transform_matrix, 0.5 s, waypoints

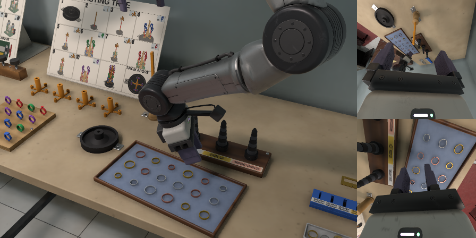R -1 -227 89, 12 -39 -91, -96 -26 -2, 36. L 279 13 319, -20 -18 -96, 67 -74 0, 94. Base. Camera -669 -430 670, 77 27 -57, 34 -94 0
right matrix: 0.234 -0.964 0.125 -0.001 -0.884 -0.265 -0.386 -0.227 0.405 -0.020 -0.914 0.089; gripper: 0.036
left matrix: 0.713 0.672 -0.200 0.279 0.648 -0.740 -0.180 0.013 -0.269 -0.001 -0.963 0.319; gripper: 0.094
base: 0.000 0.000 0.000

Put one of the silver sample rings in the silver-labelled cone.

right matrix: 0.758 -0.433 0.488 -0.042 -0.375 -0.901 -0.219 -0.173 0.534 -0.017 -0.845 0.064
left matrix: 0.714 0.673 -0.193 0.279 0.649 -0.739 -0.178 0.014 -0.262 0.002 -0.965 0.319
